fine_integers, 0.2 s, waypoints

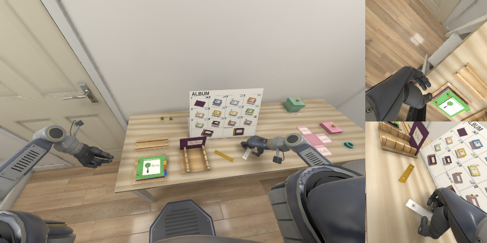R 375 -435 13, 0 -1 -100, 75 66 0, 18, tips 17 24 106, 17 70 107, 6 43 74, -10 40 66, -21 39 60. L 393 313 99, -16 -86 -48, -2 -49 87, 12, tips 15 -33 124, 23 -61 125, 6 -60 125, -10 -40 66, -21 -39 60. Base. Camera 108 -10 675, 63 -8 -77, -13 -99 0
37488,-43489,1258,12878,28619,-95,1835,1664,2355,10594,1707,7040,10735,635,4340,7396,-995,4033,6611,-2102,3876,5965,39331,31305,9907,20750,-1150,-1535,1223,1453,-3301,12410,2333,-6057,12534,607,-5991,12498,-981,-4033,6614,-2139,-3899,5973,0,0,0

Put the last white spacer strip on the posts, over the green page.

37468,-43498,-493,12864,28628,-109,1816,1641,2370,10581,1681,7050,10721,637,4357,7292,-999,4041,6581,-2073,3869,5967,39354,31303,9899,20756,-1186,-1676,1234,1388,-3432,12407,2329,-5970,12533,612,-6008,12594,-987,-4047,6560,-2082,-3902,5911,-1,12,7
